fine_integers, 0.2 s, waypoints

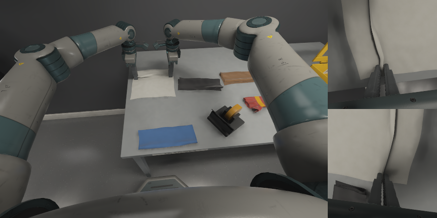R 757 -111 864, 1 0 -100, 100 -1 1, 5. L 758 103 864, 1 0 -100, -100 1 -1, 11. Base. Head -6 54. Camera 129 -7 1386, 58 -6 -82, -10 -100 0
75654,-11133,86377,22257,22124,118,541,75816,10314,86370,-22096,22274,-106,1058,0,0,0,-989,9494

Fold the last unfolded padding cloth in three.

75173,-11262,86168,22310,22177,19,41,75346,10272,86059,-22140,22319,10,558,-15,-5,0,-991,9493
